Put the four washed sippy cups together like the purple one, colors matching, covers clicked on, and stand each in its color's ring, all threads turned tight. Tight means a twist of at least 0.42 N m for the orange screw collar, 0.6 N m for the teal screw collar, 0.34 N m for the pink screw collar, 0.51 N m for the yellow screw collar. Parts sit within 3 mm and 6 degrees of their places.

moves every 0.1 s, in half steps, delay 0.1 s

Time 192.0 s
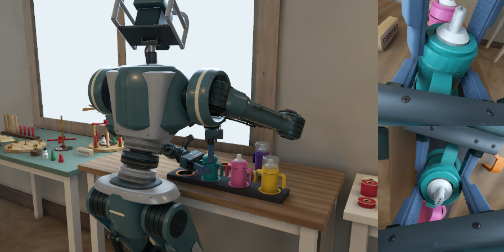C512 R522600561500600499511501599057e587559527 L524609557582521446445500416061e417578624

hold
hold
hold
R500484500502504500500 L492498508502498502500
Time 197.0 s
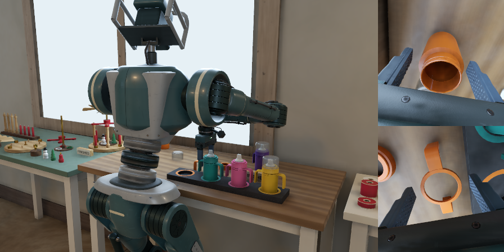C512 R519613592500600500447500415077e579552547 L465611695500600500447500415074e417544638

hold
hold
hold
hold
R500500500500500500494 L500500500500500500494
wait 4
R506478504 L500476498
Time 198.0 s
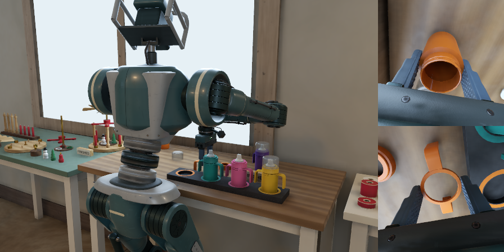C512 R519613592500600500447500415058e579552547 L465611695500600500447500415056e417544639

R516458511 L502452490
R543454526 L510436460
R566462541 L519438429
R564474541 L526454403
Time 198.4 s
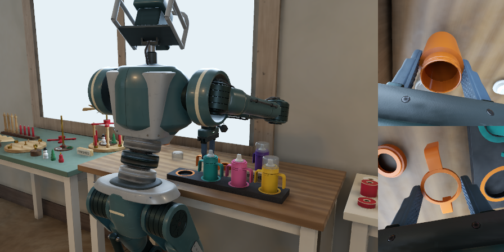C512 R526605596500600500447500415058e582547545 L467601689500600501447501415056e410539638

R547484530 L528476389
R525492515 L531492383
L531502381
L531506379
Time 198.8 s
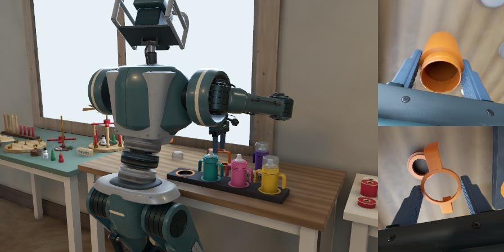C512 R535602601500600500447500415058e583545544 L473596665500600501447501415056e403539637

L531508379
L533508381496500500500
L533508381
L531508381
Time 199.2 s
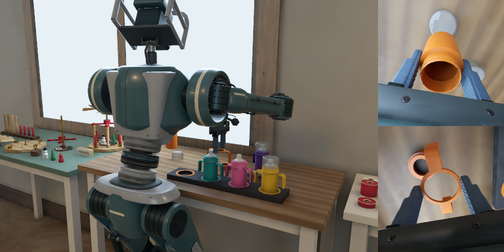C512 R535602601500600500447500415058e583545544 L478597643500600501447501415056e404540637

L531508381
L531508381e556510508
L531508383
L531506381
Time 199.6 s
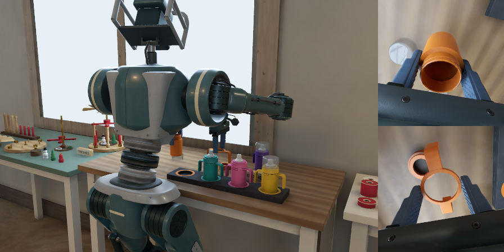C512 R534602601500600500447500415058e583545544 L486599613500600501447500415056e417544639

L531506381
L531506387
L528506393
L521504415
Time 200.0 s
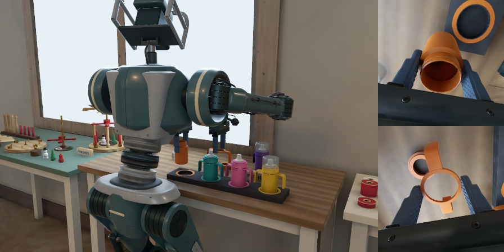C512 R534602601500600500447500415058e583545544 L492600588500600501447501415056e439549636

L514504439498500500500
L507502468
hold
hold
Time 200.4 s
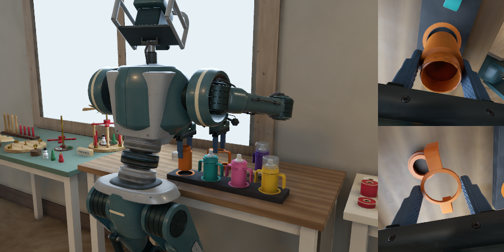C512 R534602601500600500447500415058e583545544 L495601576500600500447500415056e446551633

hold
hold
L500508500
L500516498
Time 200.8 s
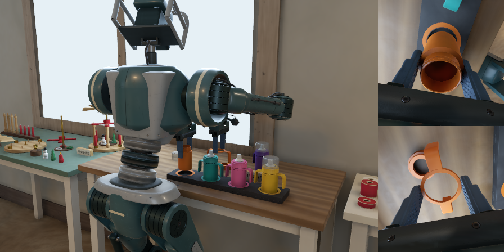C512 R534602601500600500447500415058e583545544 L495601577500600500447500415056e446551633

L500522498
L500526498
L500526500
L500522502
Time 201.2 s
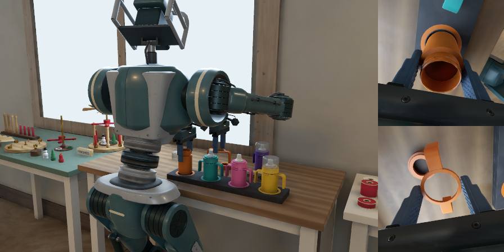C512 R535602601500600500447500415058e583545544 L495606576500600500447500415056e445554633

hold
L500514500
hold
hold
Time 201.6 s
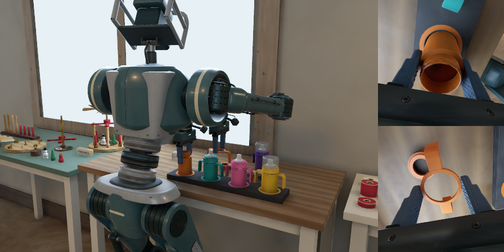C512 R534602601500600500447500415058e583545544 L494607576500600499446499416056e445554633

L502504500
L502498500
L502496502
hold
L500502502
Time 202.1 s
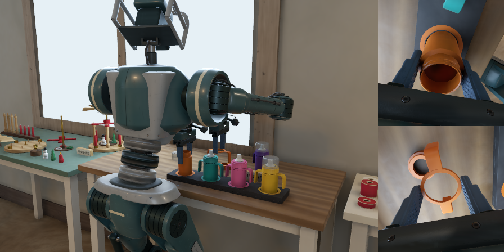C512 R535602601500600500447500415058e583545544 L495607577500600500447500415056e445554633

L500506502
L500508500
L500510500
hold
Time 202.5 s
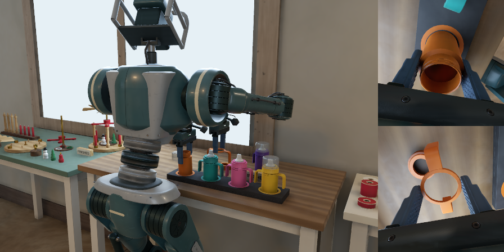C512 R534602601500600500447500415058e583545544 L495607577500600500447500415056e445554633

hold
L500502502
L500496502
L500494500
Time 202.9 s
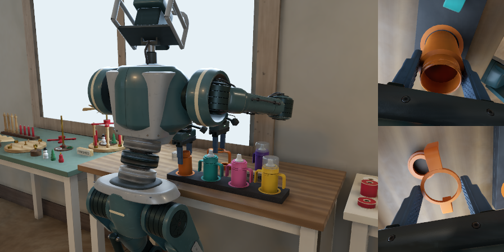C512 R534602601500600500447500415058e583545544 L495607577500600500447500415056e445554633

L500496500
L498502500
L498508500
L500510498
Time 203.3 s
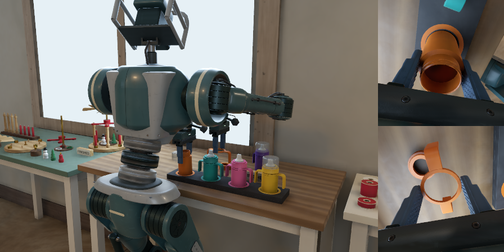C512 R534602601500600500447500415058e583545544 L494607577500600500447500415056e445554633

L500508500
L500504500
hold
hold
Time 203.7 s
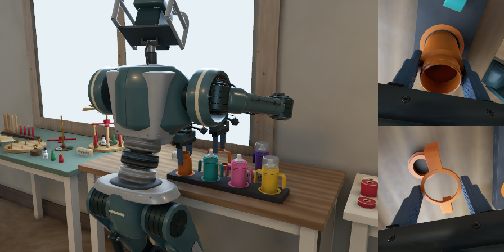C512 R534602601500600500447500415058e583545544 L494608577500600500447500415056e444555633

L500500500500500500514
hold
hold
hold
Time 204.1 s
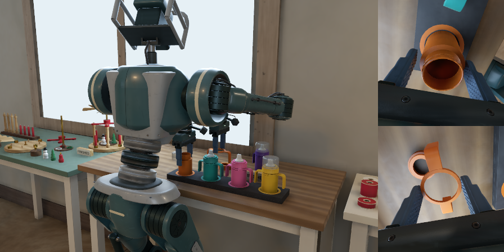C512 R534602601500600500447500415058e583545544 L494608577500600500447500415070e444555633

L500496500
L500474500
L496450504500500500466
L481438523
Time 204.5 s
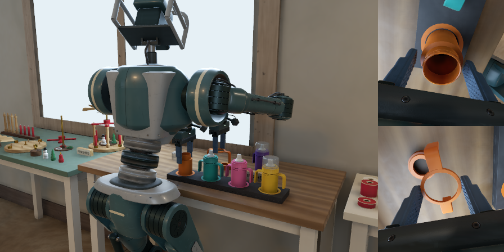C512 R535602601500600500447500415058e583545544 L494603577500600500447500415068e445552634

R498496500 L460442550
R492476496 L439470576
R482452489 L426500593
R457440472e498468512 L422516599
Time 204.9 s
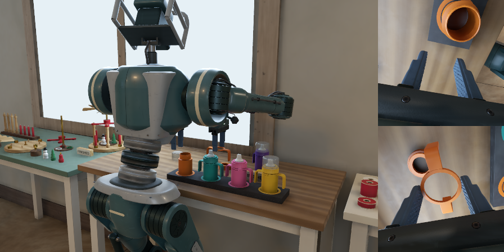C512 R533597600500600500447500415058e583543544 L482596593500600500447500415036e423546638

R432440455 L420518601
R418450443 L420518601
R410462438 L422518601502500500500e375476461
R406472438 L422518601e394472456
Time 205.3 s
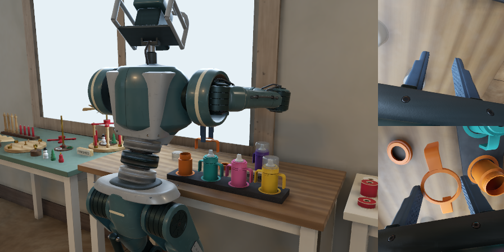C512 R518586590500600501447501415058e581538548 L467599612500600499447499415036e398543635

R408482438498498500500 L422518601
R422512447 L420520601
R443542464500500500500 L420518599
R469554481 L422518599
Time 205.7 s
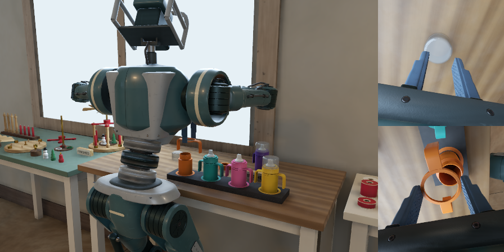C512 R499586579500600500447500415058e572537558 L449604634500600499447500415036e377539625

R490550494 L422518601
R500530500 L424518597
L426516593
L441512576
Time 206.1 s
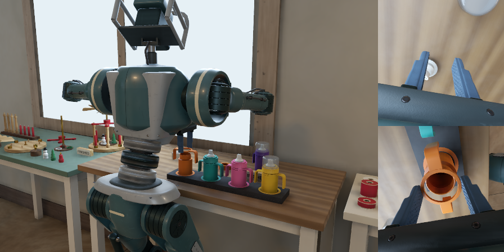C512 R497595577500600500447500415058e569543560 L431608658500600499447499415036e369537618

L458510552
L481506525
L496502508
hold
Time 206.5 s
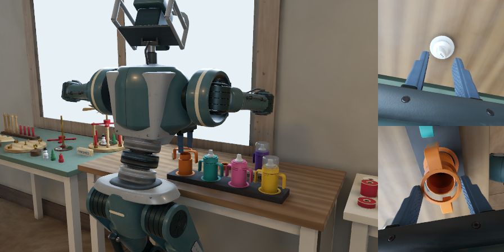C512 R497594577500600500447500415058e569543560 L425609666500600499447500415036e369537618

L500498500502500500500
hold
L500500500
R500508500 L500502500500492500500
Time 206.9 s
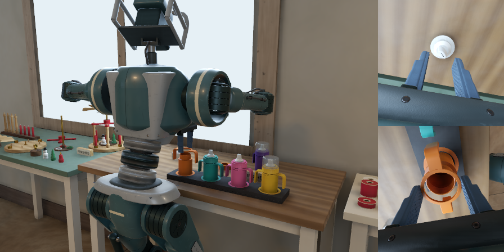C512 R497594577500600500447500415058e569543560 L425609666500600500447500415036e369537618

R500514500 L500504498500482500500
R500518500 L500504498500472500500
R500520500 L500504500500462500500
R500520502 L498506500500448500500
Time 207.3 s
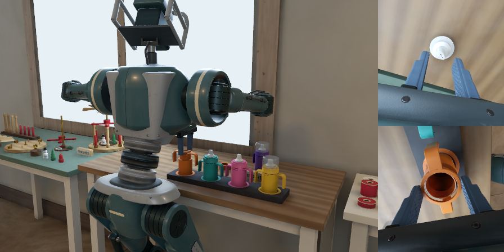C512 R497598577500600500447500415058e569545559 L425610665500600500466500406036e369537618

R500518500 L498508498500440500500
R500516500 L498510498500438498500
R500514500 L500508500500442498500e500492502
L498510500498452500500e504494504
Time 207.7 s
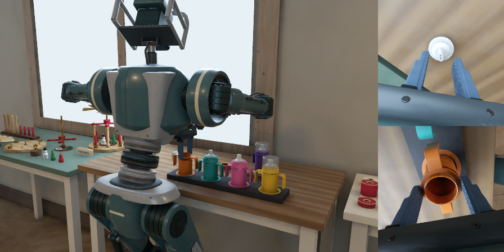C512 R497602577500600500447500415058e569547559 L424612665500600501511501401036e369537618

R500502500 L500516500500466500500
L500530498500482500500
L500534500500494500472
L500522500
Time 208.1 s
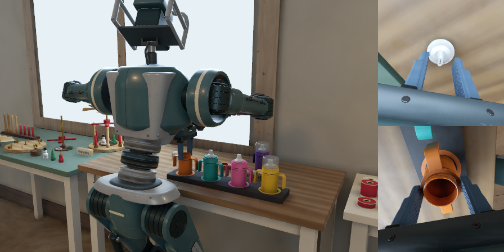C512 R497602577500600500447500415058e569547559 L424617665500600500527500404032e370538619

L500508500
hold
hold
hold
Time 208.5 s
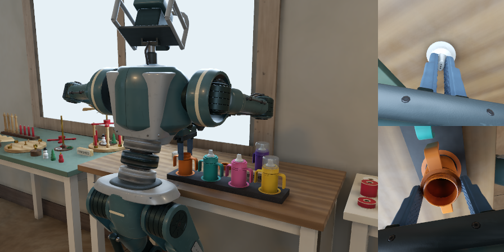C512 R497602577500600500447500415058e569547559 L424619665500600500527501404011e370538619

hold
L500500500500500500496
L500500500500500500504
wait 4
R500500500500500500511
hold
hold
hold
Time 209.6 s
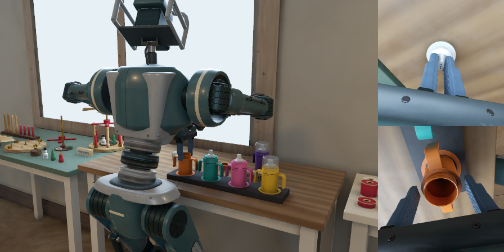C512 R497602577500600500447500415069e569547559 L424619665500600500527501404011e370538619

R500488500 L502488496
R500466500 L508468488500502500500
R512456506500488500500 L525456469500508500500
R529462519500468500500 L546454440500516500500
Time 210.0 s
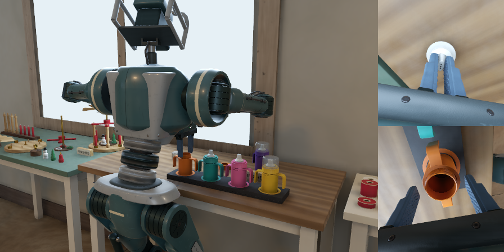C512 R498596578500600500450500413069e570544559 L427613662500600501524501403011e369537618

R547480532500450500513 L565458421500522500500
R560502540500436500500 L574464409498526500500
R568518547500426500500 L576468405498526500500
R574526551500420500500 L576470405498524500500
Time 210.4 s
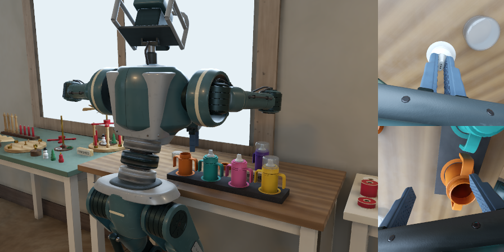C512 R508595585500600500487500401082e575541554 L440605645500600501508501400011e370537619

R576530551500416500500 L578470403498526500500
R576532551500416500500 L578470405498526500500
R576534551502416500500 L576470405500526500500e576508547
R574534549502418500500 L576470403500526500500e592504550
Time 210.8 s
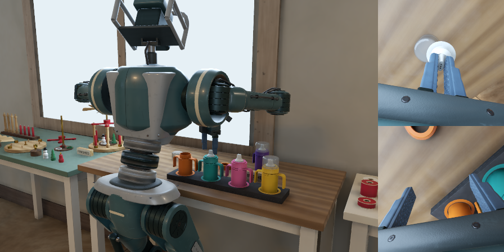C512 R527603597499600500554500416082e582541546 L459597621500600501486501401011e385539629

R566532545502428498500 L576470403498524500500e606504548
R557532538500440498500 L576470405498524502500e622504545
R541534530500452500500 L576470405498526500500e635500533
R527536519502468500500 L576470403498526500500
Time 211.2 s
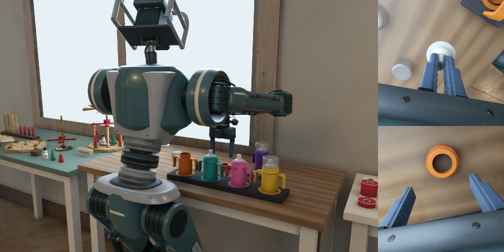C512 R539609605500600499584500446082e582542545 L474591603500600501470501405011e404540637

R516528509502482500500 L576472405500526500500
L576476407500526500500
L565488419498522500500
L546508440498516500500
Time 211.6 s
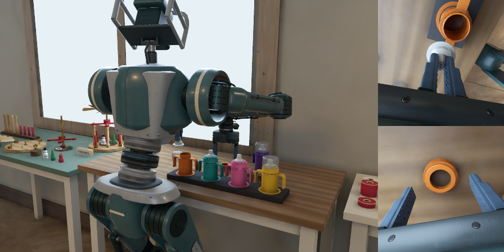C512 R542614606499600500590500457082e582544545 L491586581499600501450500413011e443539637

L525514465500510498500
L511508486
hold
hold
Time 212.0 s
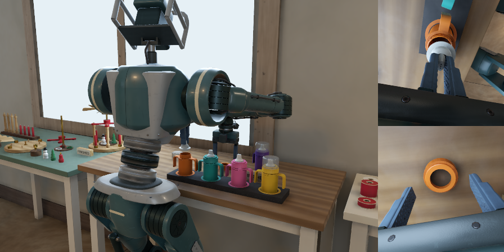C512 R542614606500600500590500456082e582544545 L495587576500600501447501415011e449540635

hold
R500520502 L500510502498498500500
R500538502 L500522504498496500500
R500544502 L500524504500496500500
R500540502500502498500 L500520502500498500500
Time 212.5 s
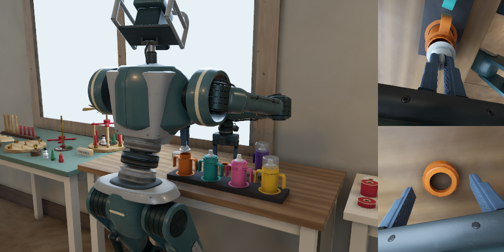C512 R542619607500600500590500456082e581547545 L495590576500600500448500414011e448542635

R500526500 L500516500
L500514500
hold
hold
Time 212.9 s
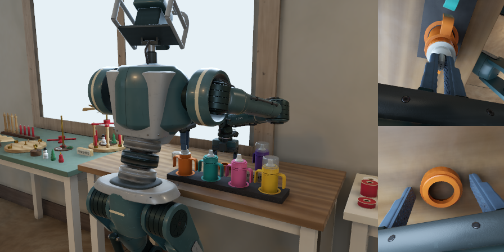C512 R542623607501600500590499456082e580549546 L495594576500600500449500414011e447544635

R500500500500500500470
hold
hold
hold
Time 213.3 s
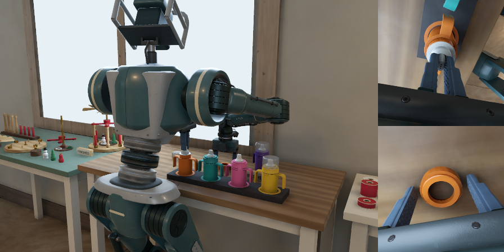C512 R542623607501600500590499456071e580549546 L495594576500600500449500414011e447544635

hold
hold
hold
R500500500500500500493
R500500500500500500504
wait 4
L500502500500500500513
hold
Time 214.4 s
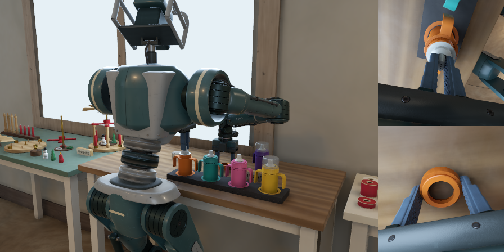C512 R542623607501600500590499456058e580549546 L495594576500600500449500414013e447544635

hold
L500500500
R500486500 L498502500498500496500
R498464498500496500500 L496504502494500490500
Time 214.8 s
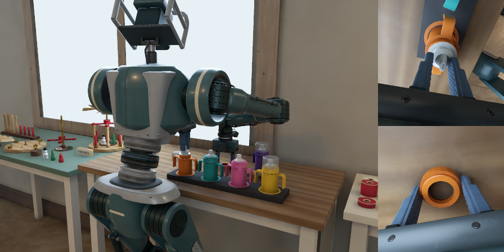C512 R542622607501600500590499456058e581548546 L495594577501600499449500414023e447544635

R488442494500488500500 L492506506489500480500
R475424483500476500500 L488512508481500469500
R457418472500458500500 L483518515476502459500
R441422462498440500500 L481524525470502451500
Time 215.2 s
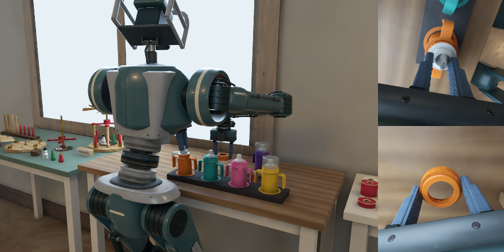C512 R537607603500600501596500474058e583541545 L493594578524596485448500414024e426549638

R432428453498430500500 L477530529466502445540
R424436449498424500500 L473518521464502437540e290506434
R430448451498428500500 L471504513468502441540
R447466462498444500500 L478500507476500455540
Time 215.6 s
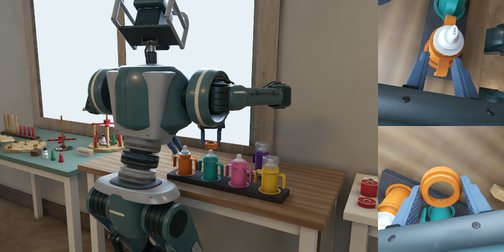C512 R521593593501600500596499528058e581534549 L487598582560571462447499415043e383551626

R461478472498458500500 L484502507481500467539
R465482477500464500500 L484502505483500471500
R463480477500464500500 L482502505485500471500
R459480474500462502500e481482519 L484504505485500471500
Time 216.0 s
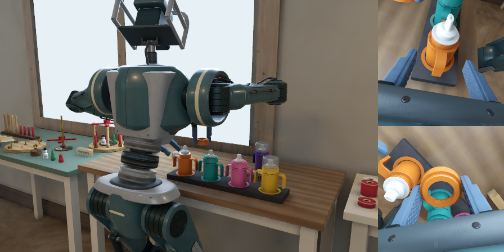C512 R512588587501600500583499555058e578531552 L483599583574549454447499415079e372548618

R457480472500458502500 L488506508485502471500e473524467
R457480470500454500500 L488506508483502471500
R455486468500454500500 L498512500485500473500
R453498468498454500500 L520526489489500480500
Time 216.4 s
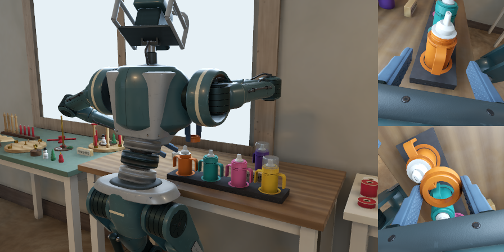C512 R503584581500600500560499580058e573528557 L481601584582527449447500415082e368554612

R461514474498462500500 L535536479494500488500
R479534485500478500500 L535534477498500496500
R492534494500490502500 L525522483
R498516498 L512510492
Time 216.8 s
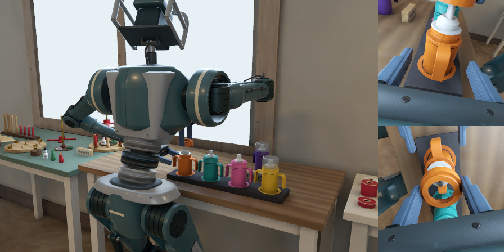C512 R497589577500600500543500590058e569531560 L488607580583521449447500415082e373565612

R500504500
hold
hold
R500514502 L512502492
R498528504 L527504483
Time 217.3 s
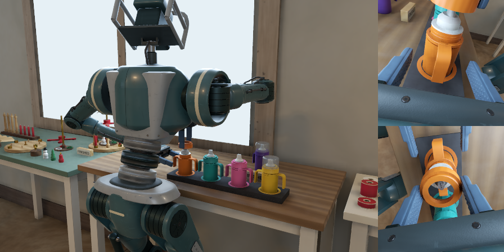C512 R497590577500600500543500590058e570532560 L488608580583521449447500415082e375566612

R498530502 L535504479
R498524500 L537504479
R498518500 L535504477
R500514500 L529504481
